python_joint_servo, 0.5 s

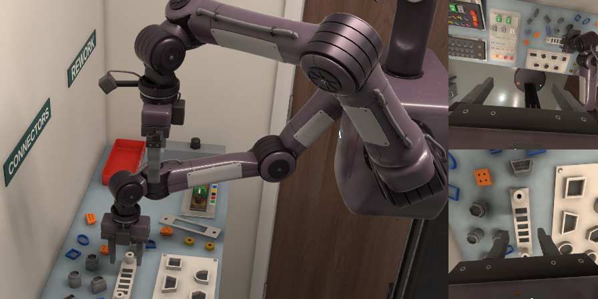R joints 34 -7 -11 52 -15 -86 -60, 598 -86 77, 0 0 -100, -100 3 0, 53. L joints 147 19 -133 89 -75 53 146, 507 156 522, 0 0 -100, 0 -100 0, 110. Torso joints 929. Base. Camera 422 1161 1138, -3 -86 -51, -100 -1 7
right.servo_j([0.590, -0.115, -0.200, 0.903, -0.267, -1.499, -1.046])
right.gripper.move(0.053)
left.servo_j([2.573, 0.332, -2.326, 1.549, -1.310, 0.925, 2.540])
left.gripper.move(0.110)
torso.move(0.929)
base.move(0.000, 0.000, 0.000)

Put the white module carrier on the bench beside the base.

right.servo_j([0.657, -0.119, -0.241, 0.665, -0.231, -1.321, -1.055])
